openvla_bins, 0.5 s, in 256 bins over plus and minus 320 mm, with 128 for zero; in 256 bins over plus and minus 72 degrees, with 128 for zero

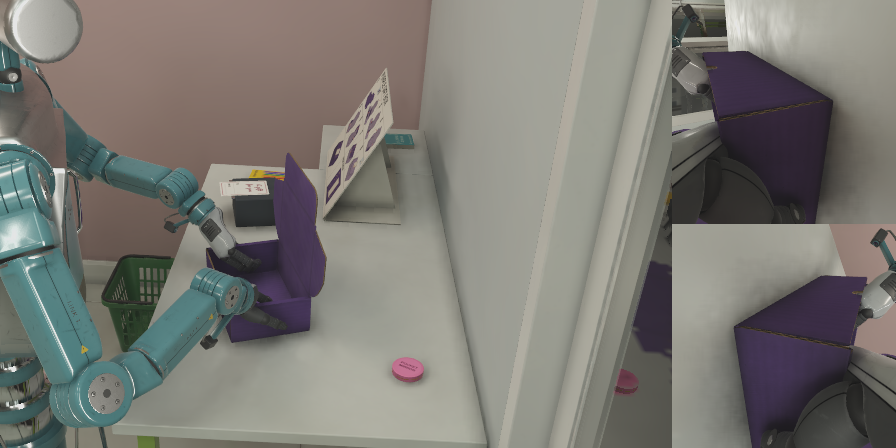R -109 187 1552, 70 52 48, -32 -37 87, 5, tips 15 36 123, 21 56 123, 5 55 124. L -182 81 1740, 66 46 59, -32 -54 78, 4, tips 15 -38 123, 21 -58 124, 4 -57 125. Base. Camera 933, 5 -88 -47

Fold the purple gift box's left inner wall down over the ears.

128 124 126 135 124 137 0 128 128 128 128 128 128 128 128 128 129 124 126 116 125 131 1 128 128 128 128 128 128 128 128 128 128 128 128
